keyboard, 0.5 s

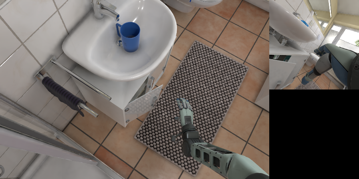R 234 1042 300, -19 77 61, 6 -62 79, 81, tips 13 -10 103, 18 89 104, 3 90 105, -11 90 102, -24 88 86. Camera 1746, 2 93 36, 100 -2 0

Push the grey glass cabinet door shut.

> a21 f110 w31 k7 q13 l7
